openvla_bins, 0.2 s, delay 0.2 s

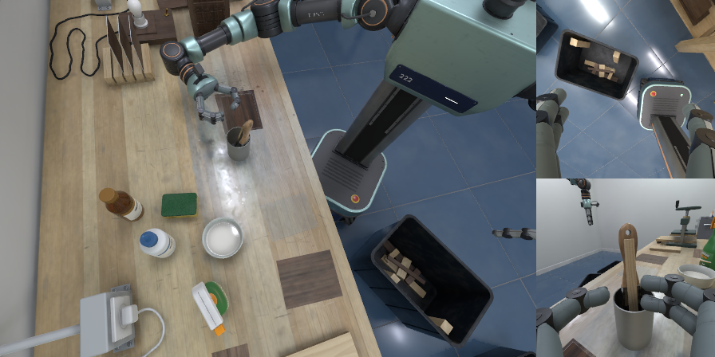R -108 -180 722, 69 71 -12, -70 63 -33, 30, tips 0 -25 129, 12 23 131, -12 23 130. L 618 168 607, -9 37 92, -86 -50 11, 126, tips 0 75 145, 12 -74 147, -12 -74 147. Camera 750, 9 -37 -92

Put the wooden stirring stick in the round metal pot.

119 109 127 129 128 129 62 128 128 128 128 128 128 128 128 128 128 128 128 128 128 128 255 128 128 128 128 128 128 128 128 128
